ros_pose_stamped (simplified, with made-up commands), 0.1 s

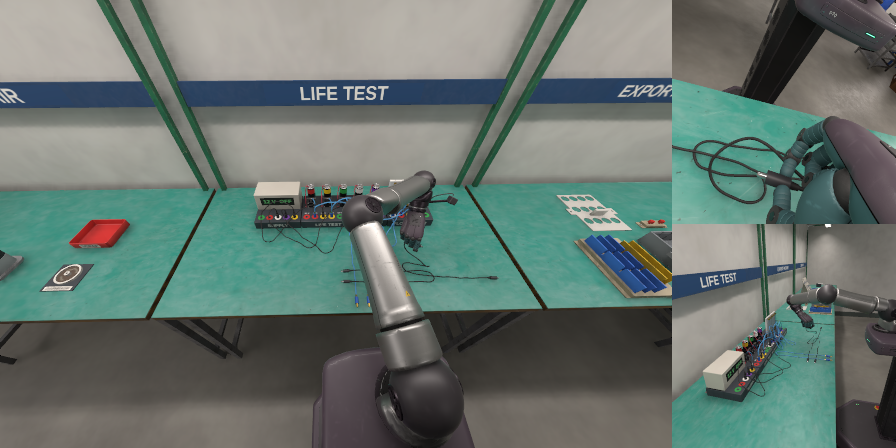R 512 -155 111, -5 -12 -99, -91 41 -1, 1, tips 18 34 106, 20 56 107, 7 45 62, -10 43 56, -22 42 51. Base. Camera 22 151 783, 67 -2 -74, -3 -100 0
pose: {position: {x: 0.5118, y: -0.1550, z: 0.1106}, orientation: {x: 0.544, y: -0.837, z: 0.038, w: 0.053}}
gripper: {position: 0.0013}
thumb: {thumb_x: 0.0179, thumb_y: 0.0342, thumb_z: 0.1060}
index: {index_x: 0.0199, index_y: 0.0558, index_z: 0.1072}
middle: {middle_x: 0.0067, middle_y: 0.0452, middle_z: 0.0624}
ring: {ring_x: -0.0101, ring_y: 0.0435, ring_z: 0.0556}
little: {little_x: -0.0218, little_y: 0.0421, little_z: 0.0506}
base: {forward: 0.0000, left: 0.0000, turn_left: 0.000}

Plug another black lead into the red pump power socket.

pose: {position: {x: 0.5273, y: -0.1027, z: 0.1179}, orientation: {x: 0.481, y: -0.877, z: 0.000, w: -0.010}}
gripper: {position: 0.0001}
thumb: {thumb_x: 0.0199, thumb_y: 0.0482, thumb_z: 0.0990}
index: {index_x: 0.0219, index_y: 0.0418, index_z: 0.0992}
middle: {middle_x: 0.0067, middle_y: 0.0448, middle_z: 0.0623}
ring: {ring_x: -0.0103, ring_y: 0.0438, ring_z: 0.0554}
little: {little_x: -0.0213, little_y: 0.0417, little_z: 0.0510}
base: {forward: 0.0000, left: -0.0002, turn_left: 0.000}
